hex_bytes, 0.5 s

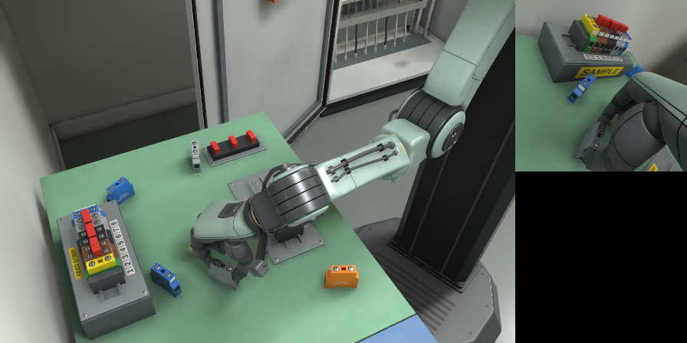R -62 739 488, 0 100 0, -89 0 47, 24, tips 20 25 149, 20 85 150, 8 52 90, -14 48 80. Base. Camera 794, 0 72 70, 100 0 0

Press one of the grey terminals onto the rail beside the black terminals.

7BF7FF6E88008017C7F1C81A9517A18366BE7948027F87A78008037B0800800800
